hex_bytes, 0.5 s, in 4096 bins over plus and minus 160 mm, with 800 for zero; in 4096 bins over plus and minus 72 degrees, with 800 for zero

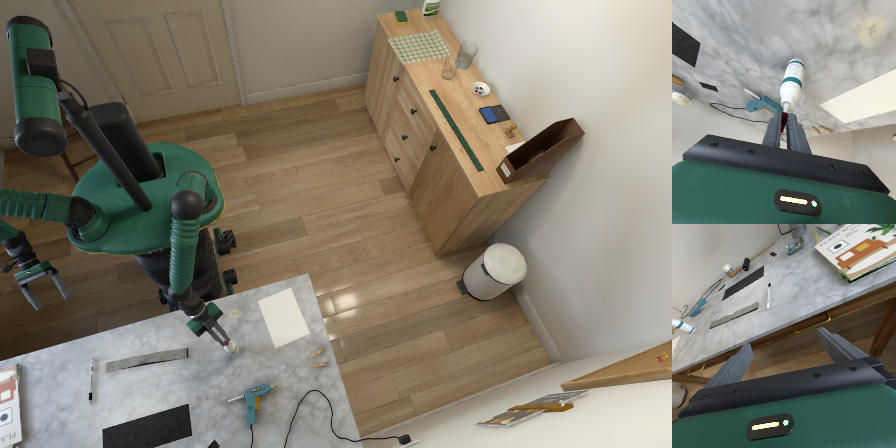R -969 1512 412, 43 57 -70, -90 29 -32, 110. L -299 1457 263, 46 77 -45, 65 6 76, 11. Base. Camera 1617, 6 89 46, 100 -7 0

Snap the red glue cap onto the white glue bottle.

8008008008008008000008BE81A8E0800800800FFB800800800
